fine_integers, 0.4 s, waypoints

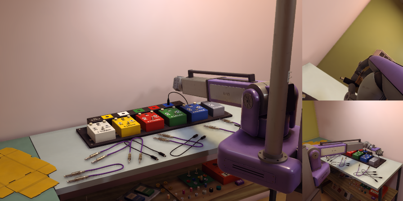R 580 -518 94, -29 -56 -78, -40 -67 62, 0, tips 19 37 104, 21 58 104, 7 33 70, -8 29 64, -17 31 56. Base. Camera -479 1258 797, 61 -72 -34, -77 -64 -2
58039,-51778,9400,23888,-6479,-1838,0,1864,3689,10381,2052,5756,10410,690,3254,7002,-804,2859,6438,-1696,3100,5636,0,0,0

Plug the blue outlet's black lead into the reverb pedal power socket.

59316,-48170,11429,23434,-807,-4484,0,2007,4479,9832,2096,4966,9967,688,3252,6987,-829,2873,6308,-1686,3098,5720,-1,14,0
